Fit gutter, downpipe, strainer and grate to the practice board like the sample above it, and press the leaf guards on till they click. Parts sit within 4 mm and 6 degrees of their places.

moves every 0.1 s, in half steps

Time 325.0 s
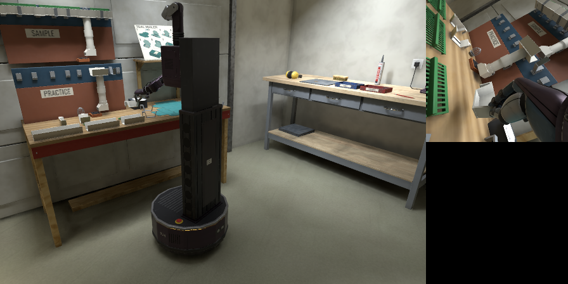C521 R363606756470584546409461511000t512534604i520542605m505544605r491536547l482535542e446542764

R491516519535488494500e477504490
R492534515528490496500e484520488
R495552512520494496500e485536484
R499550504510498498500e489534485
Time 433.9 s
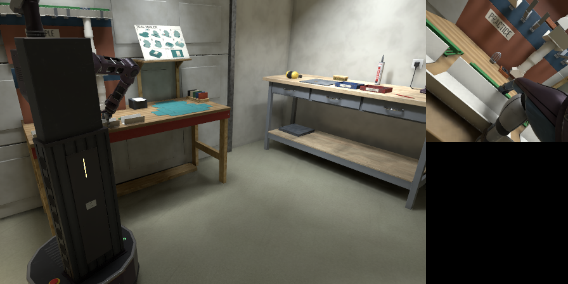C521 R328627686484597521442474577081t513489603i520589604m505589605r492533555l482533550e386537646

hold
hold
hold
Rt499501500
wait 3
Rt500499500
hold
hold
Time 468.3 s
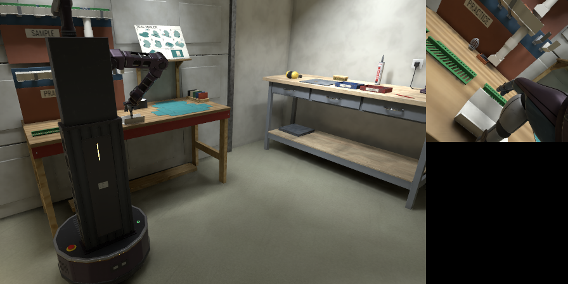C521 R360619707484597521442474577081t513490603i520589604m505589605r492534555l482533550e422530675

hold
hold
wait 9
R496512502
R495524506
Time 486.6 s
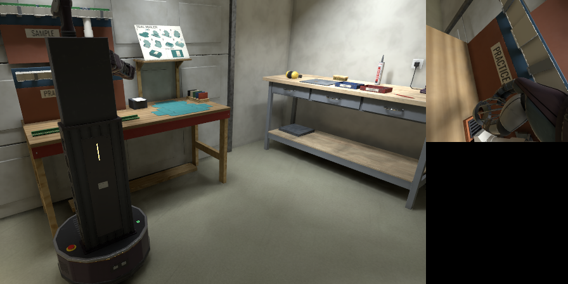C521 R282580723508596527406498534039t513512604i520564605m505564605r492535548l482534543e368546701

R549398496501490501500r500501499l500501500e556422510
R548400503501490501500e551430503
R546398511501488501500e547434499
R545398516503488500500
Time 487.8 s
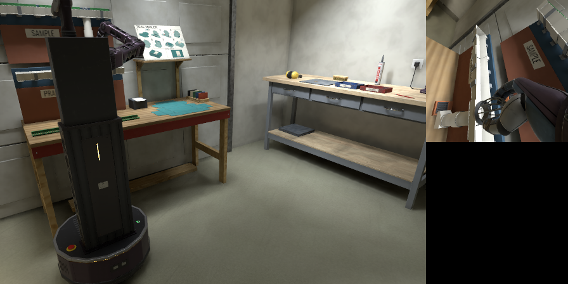C521 R307522741496594534401492508039t513512604i520564605m505564605r492535547l482535543e383511700

R463548577503496500500e446514516
R463562566503498500500
R469568550
R477566535
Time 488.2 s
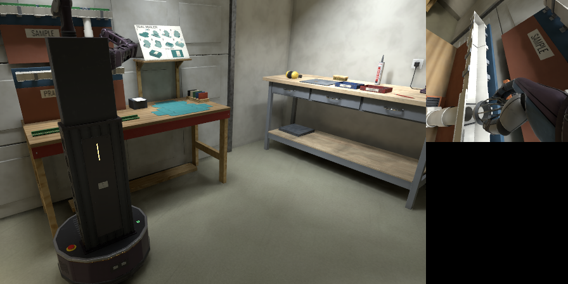C521 R299534758495594534400493505039t513512604i520564605m505564605r492535547l482535543e372515703

R484554521
R489538509
R494522500
R497510497
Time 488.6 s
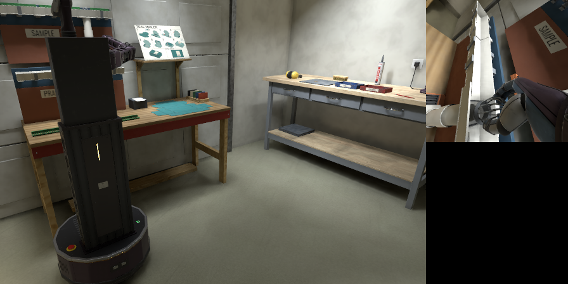C521 R297543761495594535400493505039t513512604i520564605m505564605r492535547l482535543e369519703

Rt500516498i499492499m500493499r499501499
R500500497
hold
hold
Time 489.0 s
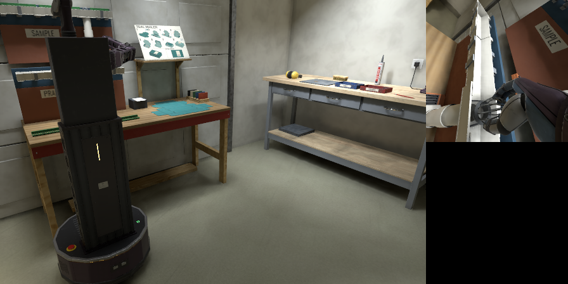C521 R297543761495594535400492505039t512512605i520564606m505564606r491536547l482535543e369519703

R500512497500498506500
R500526497500496508500
R500524497502498507500
R498514496
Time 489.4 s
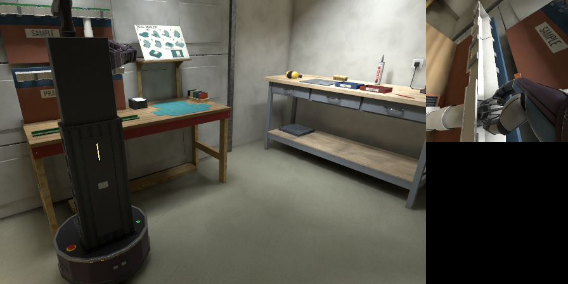C521 R297547762490593535401488504039t512512605i520564606m505564606r491536547l482535543e371522703

R500506494499500499500
R501502493496500496500
R499502499490500494500
R493504505485500490500
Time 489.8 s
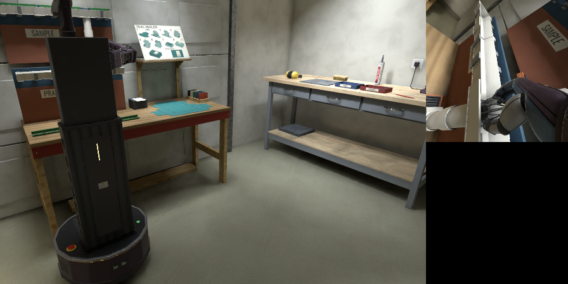C521 R297549761492594532401491504039t512512605i520564606m505564606r491536547l482535543e370522703

R492508506484500488500
R492510503488500489500
R497512500
R500510497499500499500
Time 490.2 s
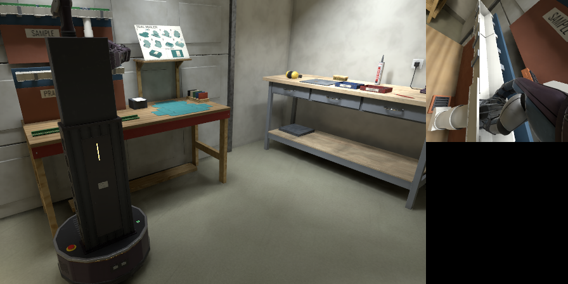C521 R296551762499597523400498504039t512512605i520564606m505564606r491536547l482535543e361521704

hold
R500500497
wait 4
Rt502516497
hold
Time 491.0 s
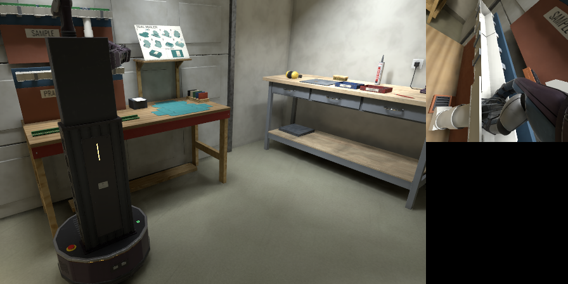C521 R296552762499597523400498504039t512512605i520564606m505564606r491536547l482535543e361522704

hold
R500488497
R500478497
R498470496
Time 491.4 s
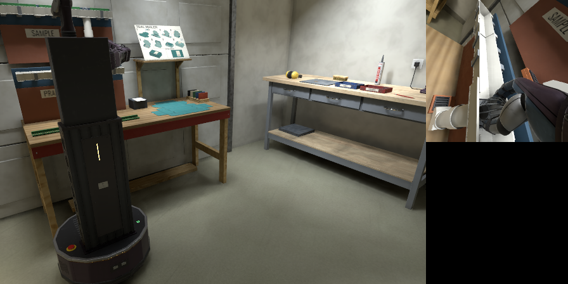C521 R296550763499597523400498504039t513513604i520564606m505564606r491536547l482535543e361521704

R498472496
R500474497
R500478497
R500484497
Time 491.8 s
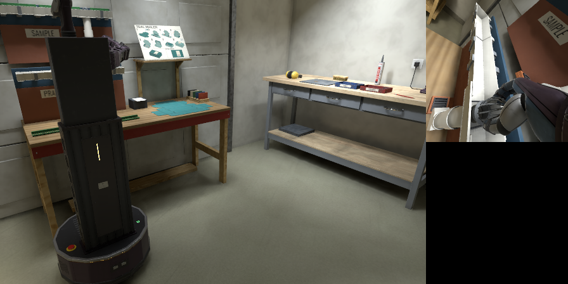C521 R296545763499597523400498504039t513513604i520564606m505564606r491536547l482535543e359518704

R500490497
hold
hold
hold
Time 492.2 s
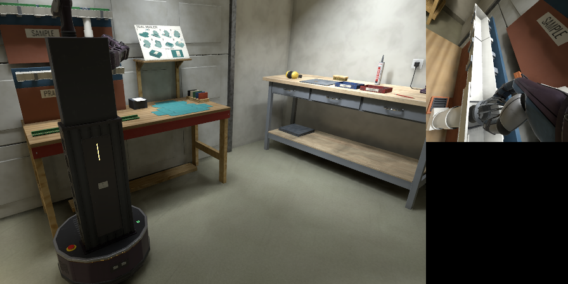C521 R296544763499597523400498504039t513513604i520564606m505564606r491536547l482535543e359518703

R501504493509500505500
R504508490518500510500
R508510488521500513500
R506510490518498510500
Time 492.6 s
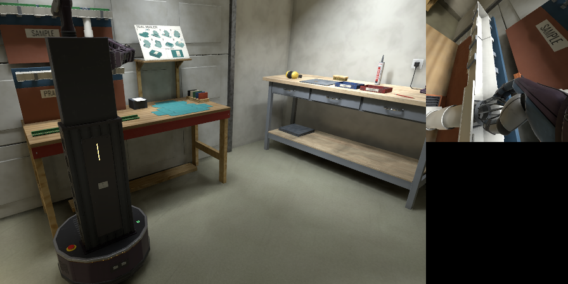C521 R297546762492594534401491504039t513513604i520564606m505564606r491536547l482535543e368521704

R502510491510498506500
R500508494
R500506494
R502504494497500497500
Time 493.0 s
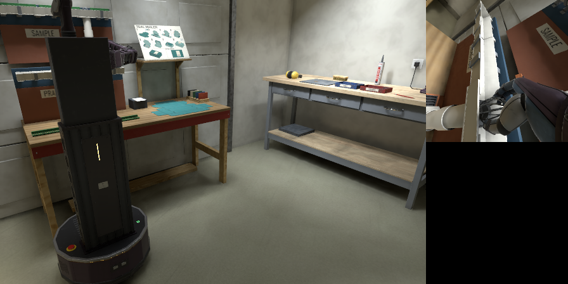C521 R297548761491593536401489503039t513513604i520564606m505564606r491536547l482535543e372523703

R499502499490500491500
R493504505484500488500
R489508506484500488500
R493510505488500489500
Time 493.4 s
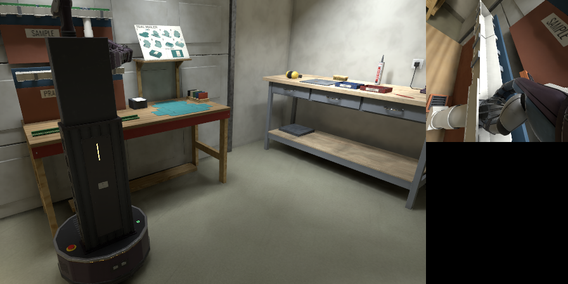C521 R296550762498596526400497503039t513513604i520564606m505564606r491536547l482535543e364522704

R497510500494500495500
R500510497
hold
R500500497
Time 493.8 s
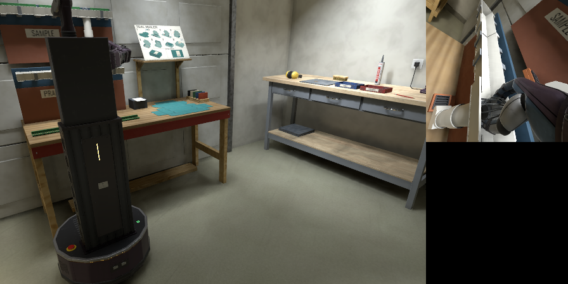C521 R296552762499597525400498503039t513513604i520564606m505564606r491536547l482535543e361522704

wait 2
Rt500508499i499496499m500496499
Rt500499500i500499500m500499500
R500496497t500498500i500502500m500502500
Rt500496500i500504500m500505500
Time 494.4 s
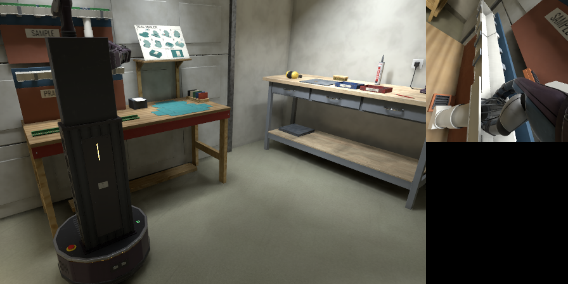C521 R296552762499597525400498503042t513510605i520565606m505565606r491536547l482535543e361522704

Rt500491500i500512500m500512500r500500501l500500501
Rt500492500i500510500m500509500r501497503l500499503
Rt500496500i500506500m500505499r500499504
Rm500502499r500498504l501498504
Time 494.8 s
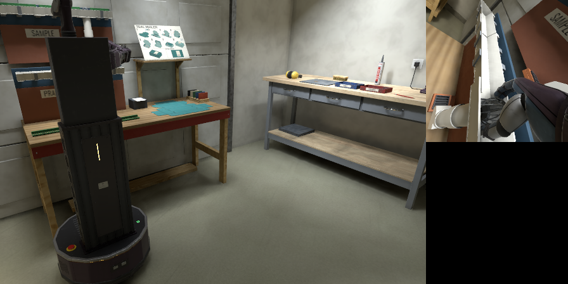C521 R296552762499597525400498503059t513503605i520575606m505574606r492534549l482534545e361522704

R500494497t500501500m500502499r500500505l500500503
R500474497
R500450497l500500501
R498440496r500500502l500500501
